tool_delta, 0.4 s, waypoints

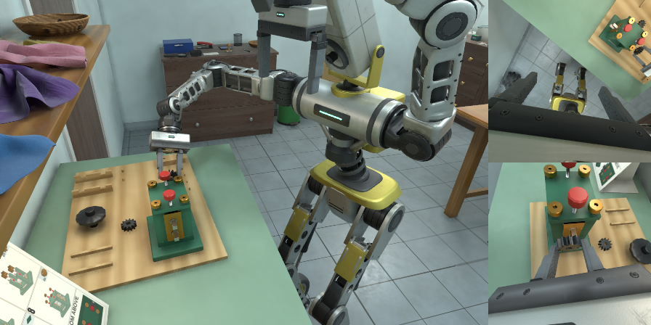R -213 526 813, 6 68 -73, -91 -26 -32, 41. L 76 181 597, 0 100 0, -64 0 77, 110. Base. Camera 1486, 0 51 86, 100 0 0

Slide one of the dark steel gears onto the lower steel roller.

R472500532497500497490 L500500500500500500500 B500500500
